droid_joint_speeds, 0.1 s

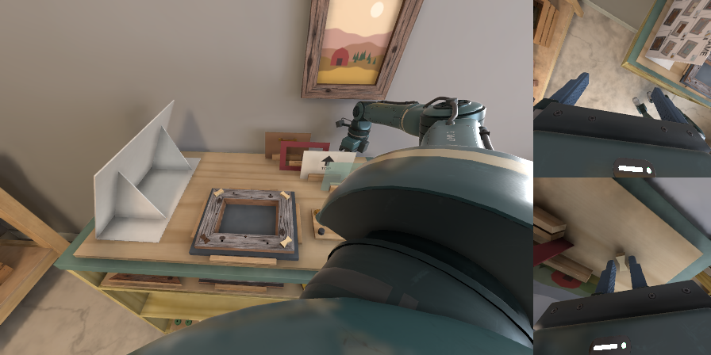R joints 54 85 -77 50 106 -73 -36, 303 -710 38, 0 7 -100, -5 -100 -7, 24. L joints 112 35 -79 59 96 -99 -6, 596 253 416, 29 -19 -94, -56 -83 -1, 110. Torso joints 448. Base. Head -45 42. Camera 88 -59 522, 52 -53 -67, -71 -71 0

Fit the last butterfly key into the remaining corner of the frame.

[0.00, 0.00, 0.00, 0.00, 0.00, 0.00, 0.00, 0.78, 0.00, 0.00, 0.00, 0.00, 0.00, 0.00, 0.00, 0.00, 0.000, 0.000, 0.000, 0.00, 0.00, 0.00]
